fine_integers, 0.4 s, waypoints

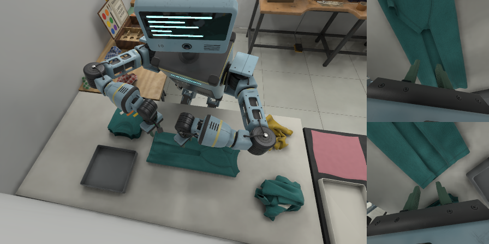R 428 -68 896, 1 0 -100, 97 -25 1, 40. L 418 114 900, -4 -1 -100, 94 -33 -4, 40. Base. Camera 760 292 1741, -45 -25 -86, -43 90 -3
42826,-6790,89611,24804,19214,105,3984,41761,11365,89969,-25429,-18140,635,4003,0,0,0

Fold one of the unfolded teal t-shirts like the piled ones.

41118,-7109,89490,28598,12817,101,3984,48476,8702,90167,-28750,-12929,110,4003,23,7,0
